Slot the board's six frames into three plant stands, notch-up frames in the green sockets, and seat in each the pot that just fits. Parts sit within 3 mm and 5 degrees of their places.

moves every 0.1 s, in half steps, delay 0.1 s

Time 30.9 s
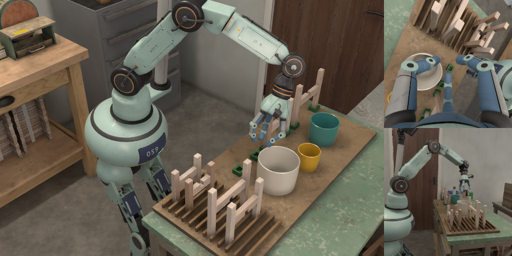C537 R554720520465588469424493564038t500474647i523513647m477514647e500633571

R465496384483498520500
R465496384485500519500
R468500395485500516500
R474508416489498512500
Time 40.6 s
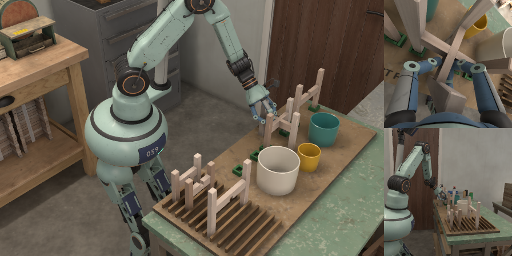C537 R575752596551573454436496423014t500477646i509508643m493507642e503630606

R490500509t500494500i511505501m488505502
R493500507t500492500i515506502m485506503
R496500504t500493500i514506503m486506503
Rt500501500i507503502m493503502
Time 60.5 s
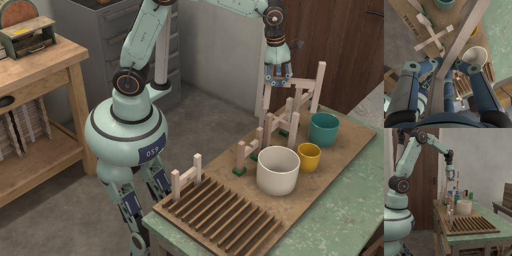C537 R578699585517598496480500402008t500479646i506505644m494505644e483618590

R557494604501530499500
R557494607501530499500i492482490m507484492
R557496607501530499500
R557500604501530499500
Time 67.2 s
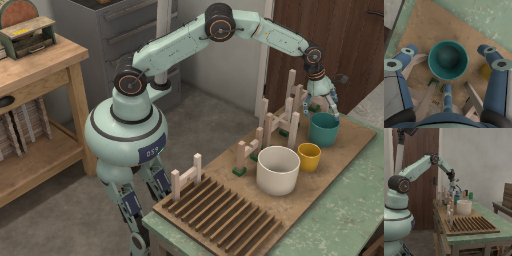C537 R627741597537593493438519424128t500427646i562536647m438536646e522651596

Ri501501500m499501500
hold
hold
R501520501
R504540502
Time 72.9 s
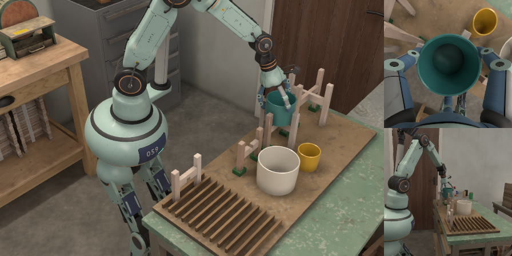C537 R581729594535593492438517424107t500440648i554531648m447532647e488620592

R500504500t500515501i473485499m527486498
R500502500t500505501i491495501m509495501
Rt500499500i501501500m499500500
Rt500497500i502502500m497502500
Rt500496500i504502500m496502500
Rt500490500i509505500m491505500
Rt500490499i508504499m493503499
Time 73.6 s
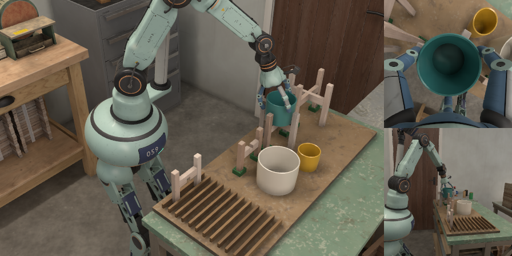C537 R581729594535593492438517423120t500433648i560534648m442535648e488620592

Rt500493499i503502499
Rt500498499
hold
R500496500t500499500i501501500m498501500
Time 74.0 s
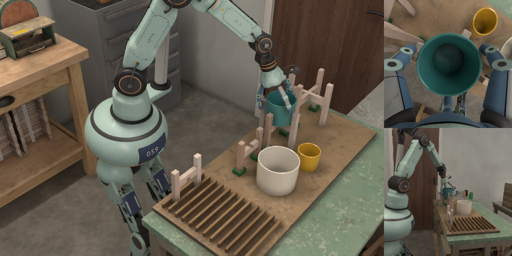C537 R581729594535593492438517423130t500427647i563536647m437536647e488620592

R499482499
R498464491t500497500i503502500m497502500
R493454474
R490458453t500495500i504502500m496502500
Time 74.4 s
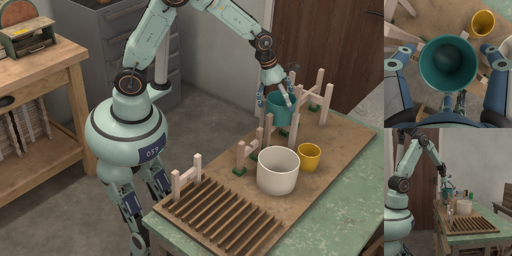C537 R581724592535593492438517423135t500425647i566538647m434538647e484618591

R483480427500500503500
R479504404t500496500i504502500m496502500
R478518394501500501500t500496499i503502499m497502499
R481526388501500501500t500496499i504502499m496502499
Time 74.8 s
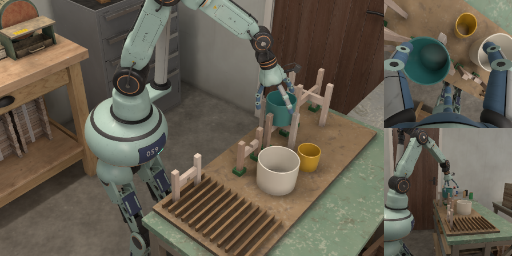C537 R577722572534594493438517423142t500419646i571541647m429541646e481617586

R486528387500502503500t500495498i504502498m496502498
R489528387500502503500i504502498
R492532392t500495497i505503497m495503497
R495534398t500497498i503502498m497502498
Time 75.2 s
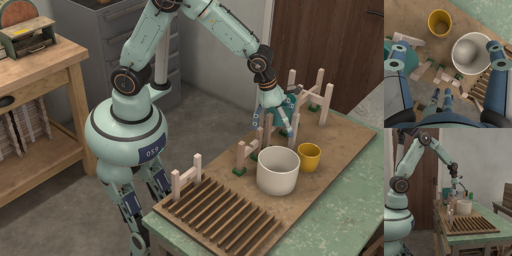C537 R574727550533594493437517424142t500414645i574543645m426543645e485621577

R496542423499500501500t500495497i504503497m496503497
R497548449t500499499i501501499m499501499
R500544476500500500500t500497498i503502498m497502498
R500536494i502501498
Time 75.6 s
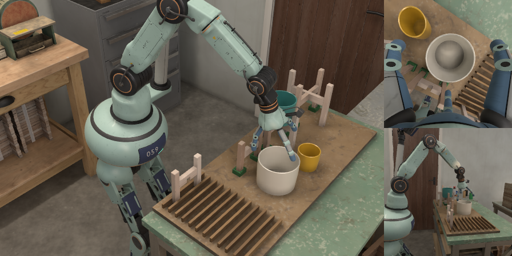C537 R574737535532594493437516424142t500410642i578545642m422545642e490626571

R500524503m498501498
R500514503
hold
hold
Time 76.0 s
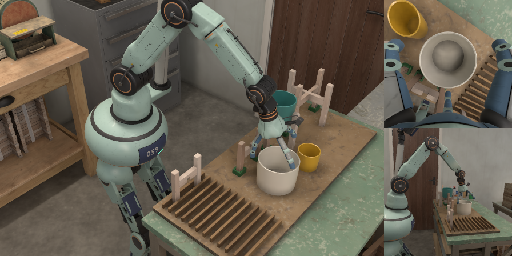C537 R574741535532594493437516424142t500408641i580546641m420546640e492627570

hold
R500514500
R500530500
R501544499
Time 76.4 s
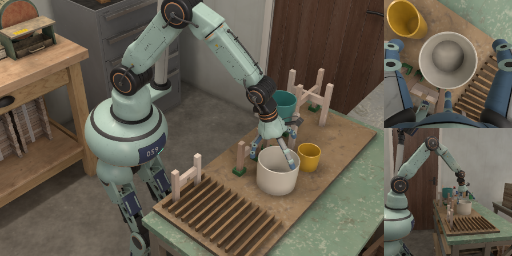C537 R574745535532594493437516424142t500408641i580546640m420546640e494629569

R501546499t500506504i496498503m503498503
R500540500
R499526501i496497503m504498503
R499512501t500501500
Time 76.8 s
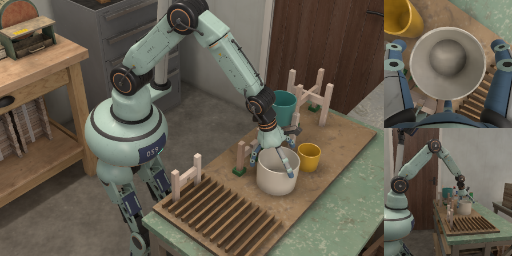C537 R574752535532594493437516424142t500413644i577545643m422545642e497632567

Rt500507502i490494504m510494504
R500500500t500501500i496498502m504497502
Rt500506503i489494505m511493505
Rt500505501i494497501m504498501
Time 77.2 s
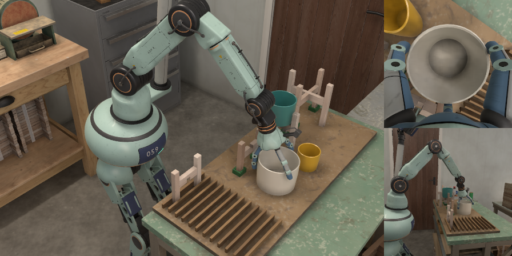C537 R574753535532594493437516424142t500417645i570540646m430540646e497632567

Rt500509501i497498500m502499500
Rt500506501i495497502m507497502
Rt500509504i480489506m522488506
Rt500519505i465480505m537479505
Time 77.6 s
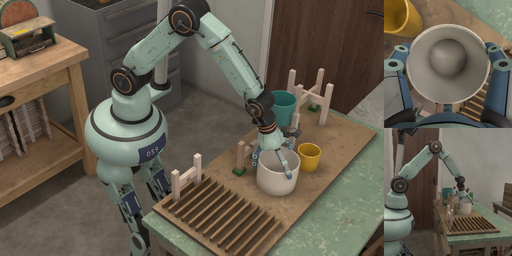C537 R574753535532594493437516424142t500422646i568539646m431540646e498632567

R500492500t500524505i459477504m541477504
R500478500t500526505i461479503
R500464500
R500460500i464479503
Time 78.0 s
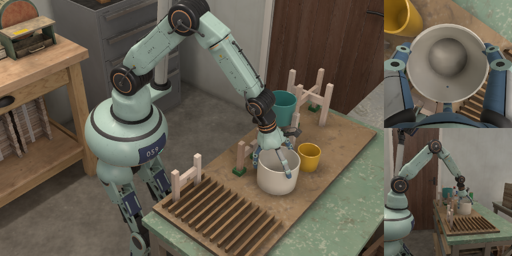C537 R574751535532595493437516424138t500422647i565538647m432538647e496631568

R499466501
hold
R500494500
hold
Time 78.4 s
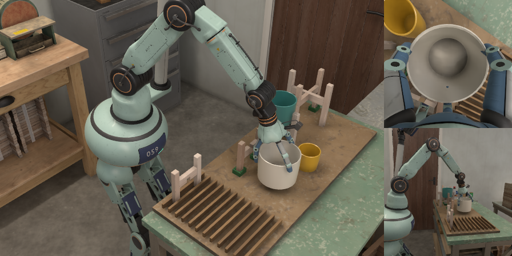C537 R574746535532594493437516424138t500422647i564538647m431538647e494629569

hold
R499472501500498500500
R500446503i465478503m542480503
R502420506500496500500
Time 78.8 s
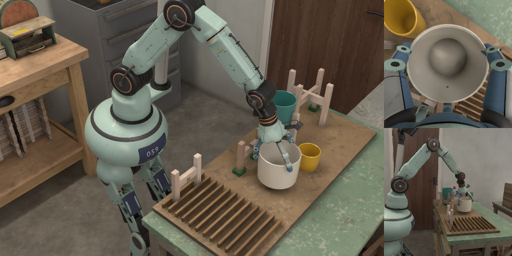C537 R574742535532594494438516423138t500422647i564538647m431538647e492627570

R505406512500494500500
R509392522500492500500
R515386535500490500500
R521392548500490500500
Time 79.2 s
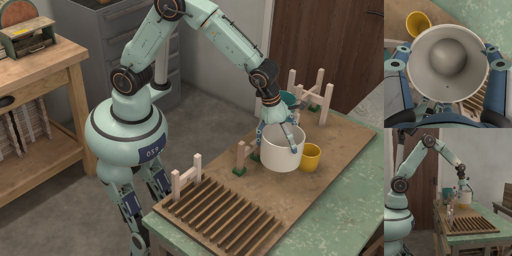C537 R576721539532594495442516420138t500422647i565538647m432538647e484621576

R527400561500490500500
R534414574501490501500
R540426587500488500500
R544446595501488499500t499525504i465477503
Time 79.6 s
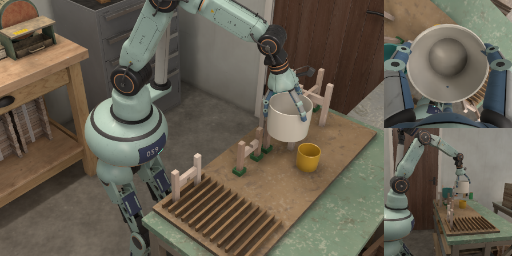C537 R583699556532595498449515415138t500422647i565538647m432538647e482618582

R548458602501488499500
R549472606501488501500
R547482608501490501500
R547490608501490499500
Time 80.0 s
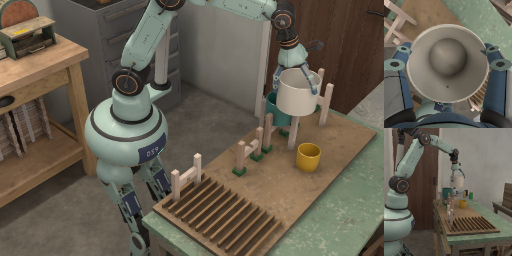C537 R594693579531595501456515411138t500422647i565538647m432538647e488620587

R547494608501488499500t499525505
R549496609501488499500
R551496609501488499500t499525505m542480503
R550496608501488499500t499525505
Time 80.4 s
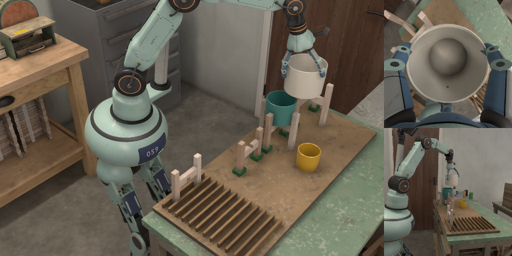C537 R603693600531595503463516408138t500422647i565537647m432538647e497626594

R549498609500490500500t499525505
R546498603500492500500t499525505m541480503
R542500599501492499500t499525505
R532508573t499525505
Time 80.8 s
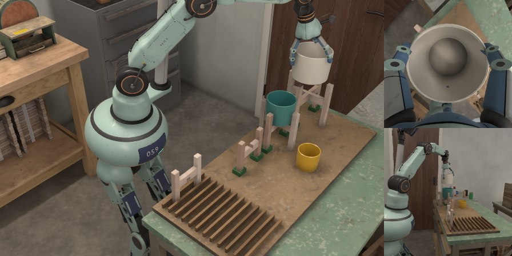C537 R613693624530595505470515406138t500422647i565537647m432538647e509636605

R521516551501496499500t499525505
R511524525t498526505
R504528507t498526505
R499520499t498525505
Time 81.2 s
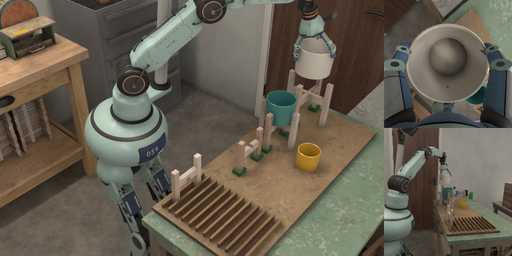C537 R618698634531595507472516405138t500422647i565537647m432538647e513640608

R497512497t498525505
Rt498526505
Rt498526505
Rt498526505
